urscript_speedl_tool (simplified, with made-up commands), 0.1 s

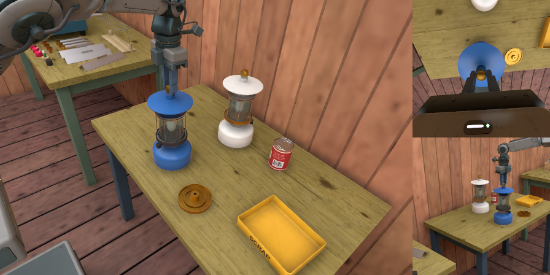R -83 380 692, 1 100 0, 61 -1 -79, 24. Base. Camera 661, 3 63 78, 100 -5 0

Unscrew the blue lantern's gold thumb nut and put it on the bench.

speedl(in_tool([0.000, 0.000, 0.000, 0.01, -0.01, -0.03]), a=5)
rq_move(164)
set_base([0.000, 0.000, 0.00])
